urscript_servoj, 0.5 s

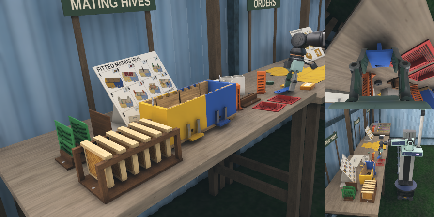R joints 90 86 8 8 14 -81 -50, 106 -494 28, 24 -9 -97, 65 75 9, 45. Torso joints 646. Camera 1417 84 408, -61 -73 -31, -74 66 -10
servoj([1.5701, 1.4924, 0.008, 0.008, 0.2482, -1.4056, -0.8787])
rq_move(137)
set_torso([0.646])

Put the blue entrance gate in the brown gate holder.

servoj([1.4586, 1.6609, 0.009, 0.009, 0.1799, -1.3984, -1.1006])
rq_move(163)
